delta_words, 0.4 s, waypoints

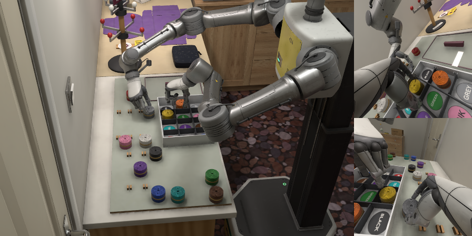R -124 1160 1533, 44 90 -6, -14 0 -99, 30, tips 13 17 134, 16 78 135, 7 48 74, -11 43 66. L 3 1110 1510, 0 100 0, 92 0 -39, 40, tips 12 -12 134, 16 -89 135, 7 -47 80, -11 -44 71. Base. Camera 1217, 0 62 78, 100 0 0

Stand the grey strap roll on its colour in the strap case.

R right 13 up 57 away 3 tipaway 0 close 14t501518497i502482496m500500495r500502496 L left 28 up 16 near 91 tipaway 0 open 1t500500500i500500500m500500500r500500500 B500500500
